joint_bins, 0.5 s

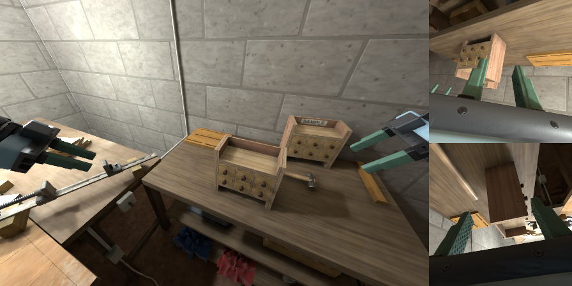R joints 131 80 -84 101 119 -83 -39, 474 -384 1094, 24 51 -82, -90 43 1, 80. L joints 76 68 -21 110 110 -85 -29, 476 310 1091, 27 -65 -71, 92 39 0, 35. Torso joints 405. Base. Head -1 35. Camera 202 -2 1328, 82 -2 -57, -2 -100 0

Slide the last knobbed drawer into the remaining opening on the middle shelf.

128 128 128 128 128 128 128 186 128 134 140 89 152 94 74 81 128 128 128 128 128 128
